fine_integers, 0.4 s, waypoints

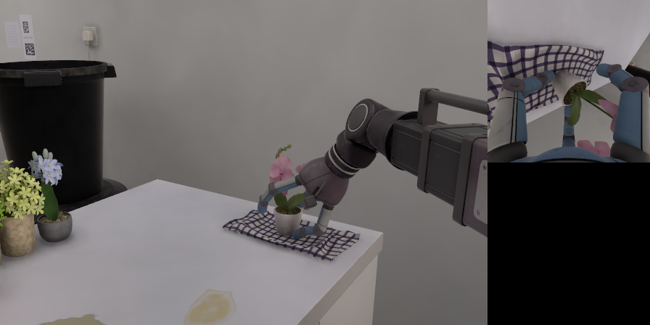R 725 125 1018, 47 41 -78, 75 29 60, 81, tips 0 -34 147, 48 28 147, -49 28 147. Camera -77 369 1367, 94 -18 -28, -19 -98 0
72510,12467,101805,14968,23618,9338,8130,0,-3386,14677,4809,2800,14699,-4880,2836,14693

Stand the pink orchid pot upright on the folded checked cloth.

64999,6801,102625,14700,23238,10021,8182,0,-3403,14679,4811,2812,14766,-4845,2859,14727
